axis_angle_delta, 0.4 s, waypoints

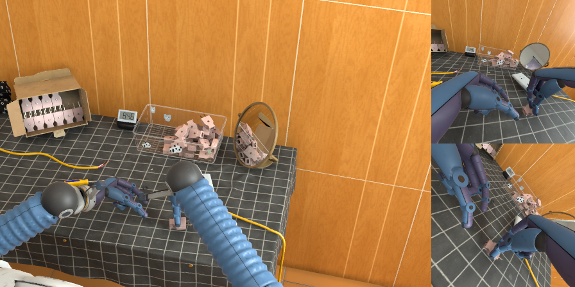R 697 -276 642, -4 -2 -100, 96 27 -4, 0, tips 17 26 144, 15 45 142, 6 36 79, -9 32 70. L 680 -185 672, 16 -81 -57, -98 -21 4, 19, tips 16 -16 145, 15 -67 142, 6 -34 79, -9 -32 70. Camera -521 -616 1936, 76 15 -64, 22 -97 3

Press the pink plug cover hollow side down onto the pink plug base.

right position: 0.0 0.0 -0.7; thumb: -0.1 0.5 -0.1; index: 0.0 0.0 0.0; middle: 0.1 -0.1 0.1; ring: 0.0 0.0 0.0
left position: 0.0 0.0 0.0; gripper: 2.0; thumb: -0.2 0.0 0.0; index: 0.0 0.0 0.0; middle: 0.0 0.0 0.1; ring: 0.0 0.0 0.0
